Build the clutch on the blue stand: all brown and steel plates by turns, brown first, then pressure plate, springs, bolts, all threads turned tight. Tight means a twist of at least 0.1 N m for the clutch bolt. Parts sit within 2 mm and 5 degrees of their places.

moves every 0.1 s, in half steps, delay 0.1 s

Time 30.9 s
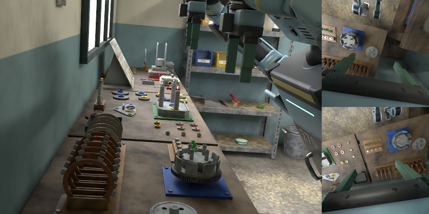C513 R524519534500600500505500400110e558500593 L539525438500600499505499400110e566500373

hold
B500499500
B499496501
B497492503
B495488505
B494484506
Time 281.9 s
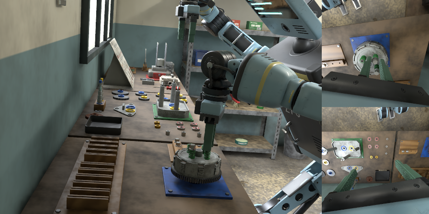C513 R525519610500600500527500404110e560499670 L537579478500600500481500402024e601538438

L500500500502388499500e500496500
L500500500501388497500
L500498500502388499500
L500500500502388499500e500496500
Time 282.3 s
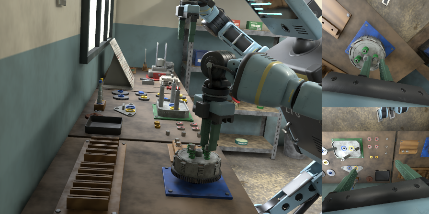C513 R525519610500600500527500404110e560499670 L537579478500600500551500414024e601538438

L500500500502388499500
L500500500502388499500
L500502500501390497500
L500500500501396497476e502494499
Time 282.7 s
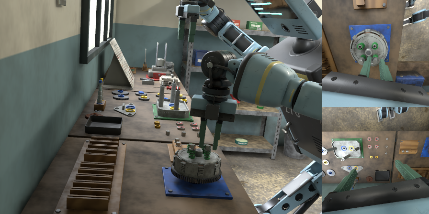C513 R525519610500600500527500404110e560499670 L537579479500600500599500489024e601538438

L500498500502430499500
L500498500500468500500
L500500500500490500500
L500500500500502500500
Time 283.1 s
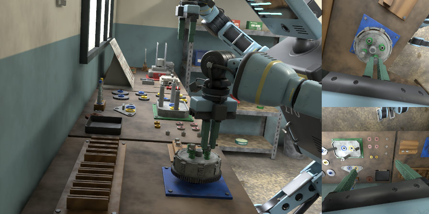C513 R525519610500600500527500404110e560499670 L536579479500600500595500531012e601537438

L500500500500544500500
L500500500498588501500
L500500500499610503500e500500500
L500500500499612503500
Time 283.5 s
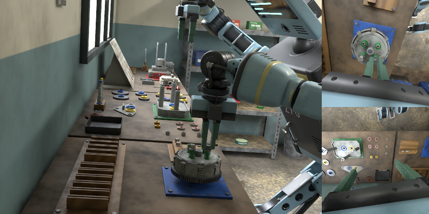C513 R525519610500600500527500404110e560499670 L536579479500600500600500490012e601538438

L500500500499614503500
L500500500499614503500e500498500
L500500500499614503500
L500500500499614503500
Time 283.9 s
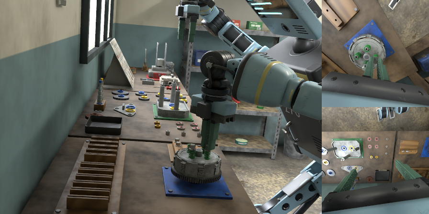C513 R525519610500600500527500404110e560499670 L536579479501600500559500420012e601538438

L500500500499614503500
L500500500499612503500e500496500
L500500500499612503500
L500500500499614503500
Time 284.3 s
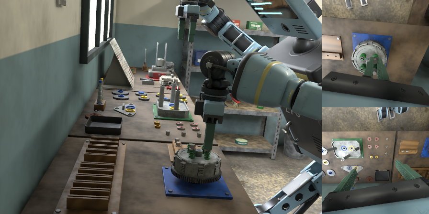C513 R525519610500600500527500404110e560499670 L536579479501600500480500402012e600538438

L500500500499614503500
L500500500499614503500e500500500
L500500500499614503500
L500500500499614503500
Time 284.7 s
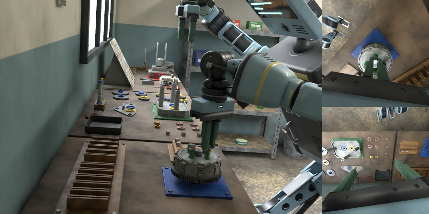C513 R525519610500600500527500404110e560499670 L536579479500600500414501449012e600538438

L500500500499614503500e500498500
L500500500499614503500
L500500500499614503500
L500500500499606503500e500500500
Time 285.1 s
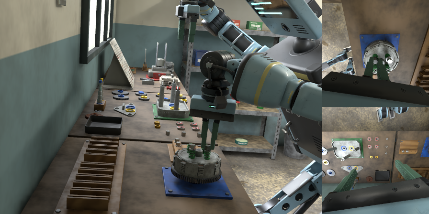C513 R525519610500600500527500404110e560499670 L536579479501600501402501520012e600538438

L500500500499566503500
L500500500499526503500
hold
hold
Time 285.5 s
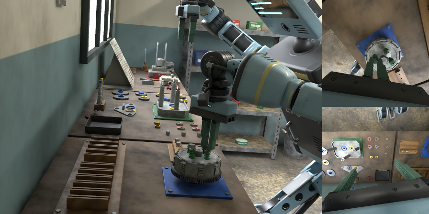C513 R525519610500600500527500404110e560499670 L536579479500600500424500565012e600539438

L500500500500502500512
hold
hold
hold
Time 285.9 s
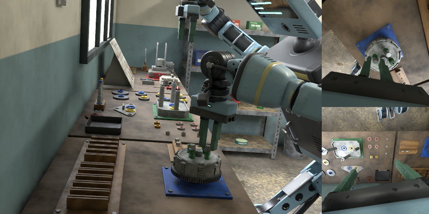C513 R525519610500600500527500404110e560499670 L536579479500600500424500565024e600539438

L500500500500492500500
L500500500502454499500
L500502500502412499500
L500502500502390499500e500496500
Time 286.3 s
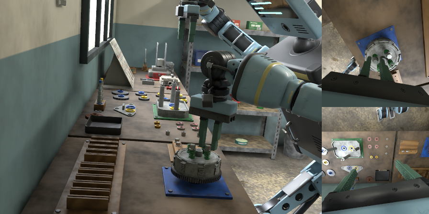C513 R525519610500600500527500404110e560499670 L536579479500600501411500546024e600539438

L500500500501386497500
L502498499501386497500
L502500499501388497500
L500500500502388499500e500494500
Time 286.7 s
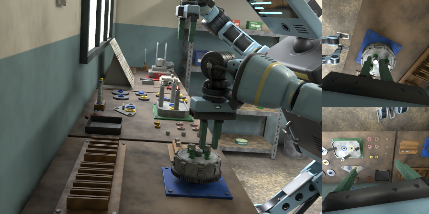C513 R525519610500600500527500404110e560499670 L537580479500600500406500465024e601539438

L498500501502386499500
L500500500501386497500
L500498500501392497500
L500488500499418498500e500490500
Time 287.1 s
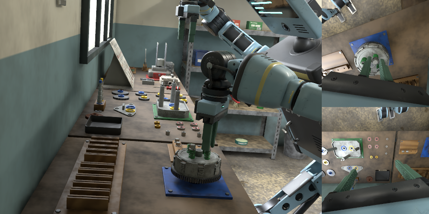C513 R525519610500600500527500404110e560499670 L537580479500600500462500407024e601538438

L500476504500444500500e498484501
L494474529500458500500e483484515
L488478559502462499500e467488529
L481486584502462499500e452490544
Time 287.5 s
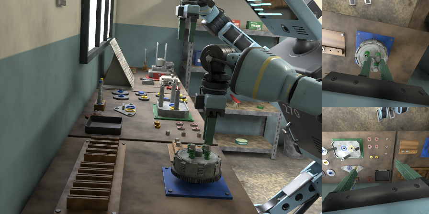C513 R525519610500600500527500404110e560500669 L536575483500600500504500400024e599536439

L480498595499462498492e447494553
L478502600500462500500e445492561
L478508600502462499500e446498565
L477512599502462499500e450500567
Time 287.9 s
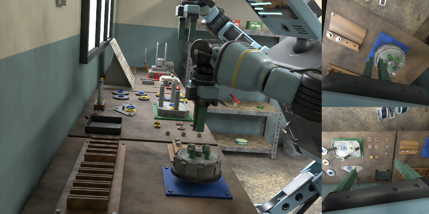C513 R525519610500600500527500404110e560499670 L531574503500600500531500405016e588534450

L479516598500462500500e453502570
L480524591500462500500e460506567
L482532581502462499500e467510562
L484542569502462499500
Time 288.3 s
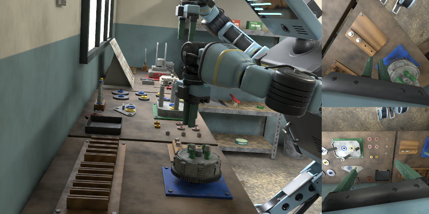C513 R525519611500600500527500404110e560499669 L526579523500600500557500418016e578535465

L485554562500462500500
L487558557501462502500
L489558552501462502500
L492546539500462500500
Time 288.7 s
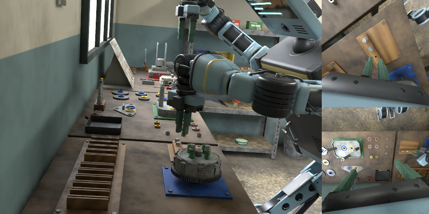C513 R525519610500600500527500404110e560499670 L523590536500600500578500437016e573540476

L494530525500464500500
L497516512500478500500
L500506504500492500500
hold
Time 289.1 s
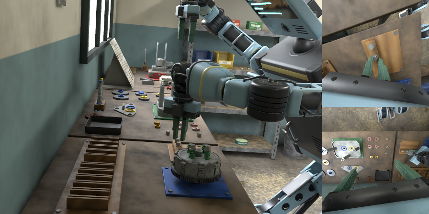C513 R525519610500600500527500404110e560499670 L522596541500600500589500454016e571544482

hold
L500500500
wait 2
L499512498
L497524499
L497526499
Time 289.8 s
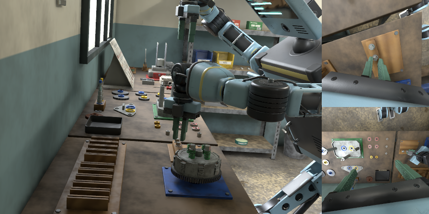C513 R525519610500600500527500404110e560499670 L522597541500600500589500454016e571544482

L500522500
L499514498
L499506498
hold
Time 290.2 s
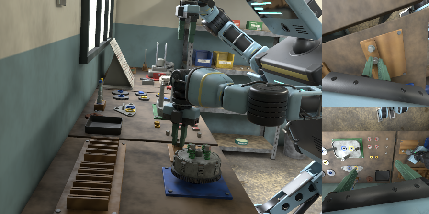C513 R525519610500600500527500404110e560499670 L522601541500600500589500454016e571547482

L500504500500500500484
hold
hold
hold
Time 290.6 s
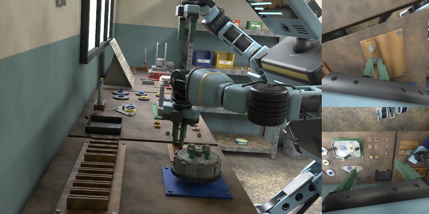C513 R525519610500600500527500404110e560499670 L522601541500600500589500454012e571547482

L500502500500498500500
L500484500502486499500e500486496
L501462497502472499500
L501432484500464500500
